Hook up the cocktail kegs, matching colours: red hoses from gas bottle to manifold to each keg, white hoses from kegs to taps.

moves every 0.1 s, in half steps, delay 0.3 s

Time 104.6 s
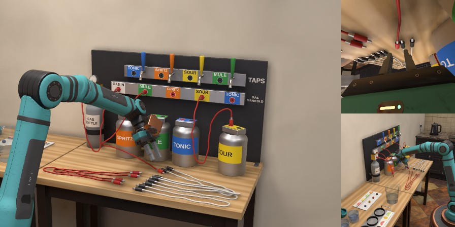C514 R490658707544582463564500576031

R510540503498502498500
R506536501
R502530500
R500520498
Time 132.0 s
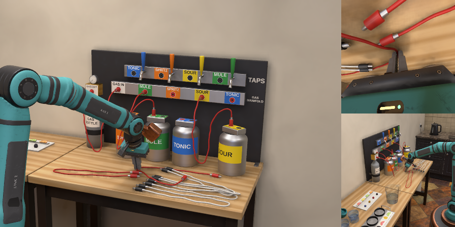C514 R470670710511594533405500532005

hold
hold
hold
R496496499500500500526
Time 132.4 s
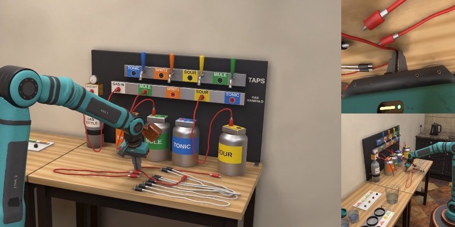C514 R470670710511594533405500532005

hold
hold
hold
hold
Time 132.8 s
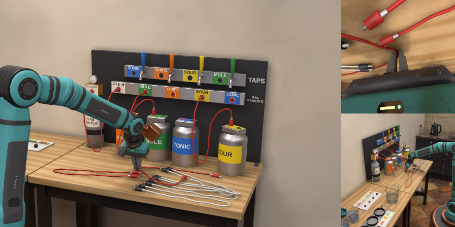C514 R470670710510594532405499532018

R500496498
R499490496
R499474494
R495456491
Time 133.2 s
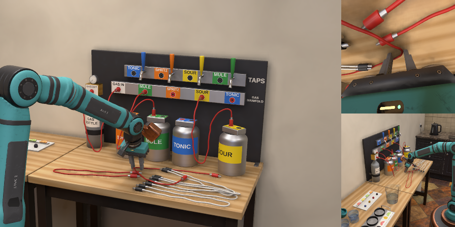C514 R470670710510594532405499532031

R495438489
R494426487
R496424487
R496430487
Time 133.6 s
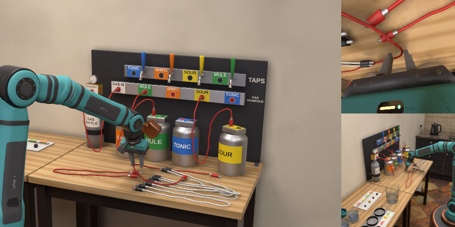C514 R470665709510594533405499532031

R495456491
R497478495
hold
hold
